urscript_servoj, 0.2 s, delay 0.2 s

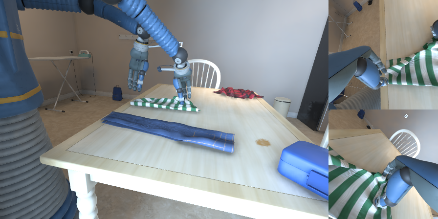R joints 94 -8 -13 45 -105 31 74, 935 -152 31, 18 -10 -98, 61 79 4, 100, tips 26 11 197, 37 138 200, 7 137 200, -22 134 194. L joints 95 -2 62 63 104 84 -47, 678 -46 108, -27 -33 -91, -21 -90 39, 20, tips 26 -52 198, 37 -98 200, 7 -97 199, -22 -99 194. Torso joints 304. Camera 257 -1018 325, 50 80 -32, 85 -52 5
servoj([1.6439, -0.1366, -0.2275, 0.7793, -1.8329, 0.5435, 1.2905]) # right
rq_move(89) # right
set_thumb([0.026, 0.011, 0.197]) # right
set_index([0.037, 0.138, 0.200]) # right
set_middle([0.007, 0.137, 0.200]) # right
set_ring([-0.022, 0.134, 0.194]) # right
servoj([1.6599, -0.0294, 1.0886, 1.1038, 1.8189, 1.4725, -0.8260]) # left
rq_move(222) # left
set_thumb([0.026, -0.052, 0.198]) # left
set_index([0.037, -0.098, 0.200]) # left
set_middle([0.007, -0.097, 0.199]) # left
set_ring([-0.022, -0.099, 0.194]) # left
set_torso([0.304])

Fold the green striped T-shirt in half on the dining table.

servoj([1.6252, -0.1452, -0.2494, 0.7398, -1.8496, 0.5547, 1.3351]) # right
rq_move(73) # right
set_thumb([0.028, 0.004, 0.198]) # right
set_index([0.037, 0.141, 0.200]) # right
set_middle([0.007, 0.142, 0.200]) # right
set_ring([-0.022, 0.142, 0.194]) # right
rq_move(221) # left
set_index([0.037, -0.099, 0.200]) # left
